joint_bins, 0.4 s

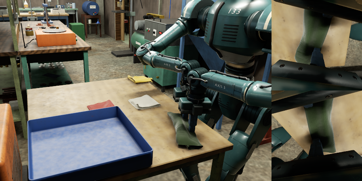R joints 56 12 -92 112 55 -94 31, 272 22 35, 0 -1 -100, 93 -38 0, 0. L joints 55 40 -87 122 56 -88 -32, 317 120 35, 1 0 -100, -92 40 -1, 0. Torso joints 435. Base. Camera 891 757 518, -43 -83 -37, -89 45 2

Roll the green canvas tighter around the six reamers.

129 130 129 127 129 129 125 10 129 126 129 124 129 128 126 3 128 128 128 128
